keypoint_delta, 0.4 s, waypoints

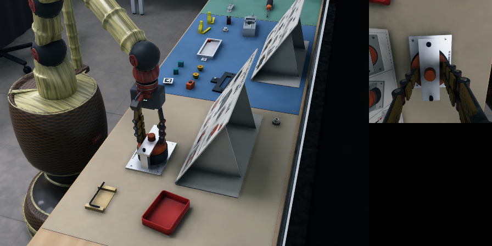R -120 846 1064, -1 100 0, -95 -1 31, 54. Base. Camera 933, -1 60 80, 100 2 0

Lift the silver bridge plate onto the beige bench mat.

R500500500477499507524500492
